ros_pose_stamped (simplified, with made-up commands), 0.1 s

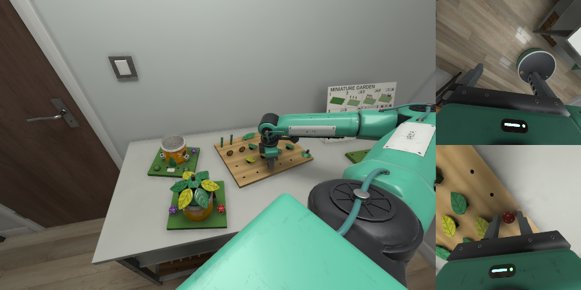R 353 -539 53, -17 -17 -97, -71 71 0, 39. L 359 502 314, 0 0 -100, 0 -100 0, 110. Base. Head -38 42. Camera 118 -52 601, 58 -46 -67, -61 -79 0
right_pose: {position: {x: 0.3525, y: -0.5389, z: 0.0526}, orientation: {x: 0.381, y: -0.917, z: 0.045, w: 0.111}}
right_gripper: {position: 0.0394}
left_pose: {position: {x: 0.3589, y: 0.5019, z: 0.3140}, orientation: {x: 1.000, y: 0.000, z: -0.001, w: 0.001}}
left_gripper: {position: 0.1100}
base: {forward: 0.0000, left: 0.0000, turn_left: 0.000}
head: {pan: -0.662, tilt: 0.735}

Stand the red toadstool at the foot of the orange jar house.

right_pose: {position: {x: 0.3526, y: -0.5384, z: 0.0448}, orientation: {x: 0.381, y: -0.917, z: 0.045, w: 0.111}}
left_pose: {position: {x: 0.3590, y: 0.5019, z: 0.3140}, orientation: {x: 1.000, y: 0.000, z: -0.001, w: 0.001}}
